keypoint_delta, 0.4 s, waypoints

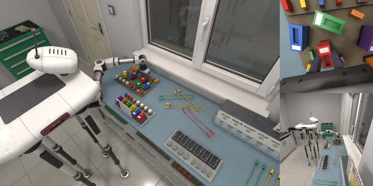R -65 1063 1131, 0 100 0, -80 0 60, 29. Base. Camera 1127, -8 75 66, 99 10 0

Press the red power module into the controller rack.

R509439475478500520522499481 B500500500
